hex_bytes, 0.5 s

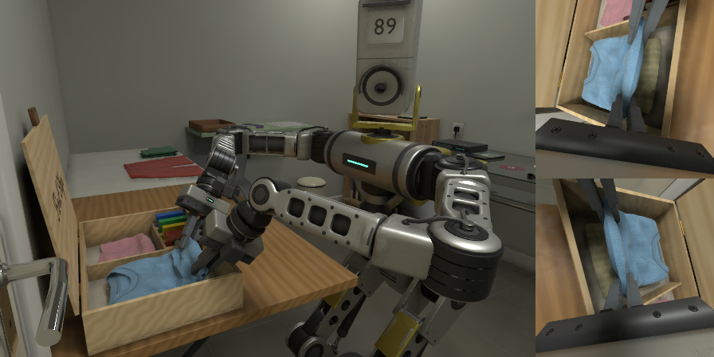R -174 346 695, -31 76 -57, -75 -56 -35, 8. L -126 347 595, -64 75 14, 74 57 35, 8. Base. Camera 423, 0 27 96, 100 -1 0

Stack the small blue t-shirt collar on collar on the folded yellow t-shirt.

8078177FB7EF7FE7F7B0A8037DF801800800800B05800800800
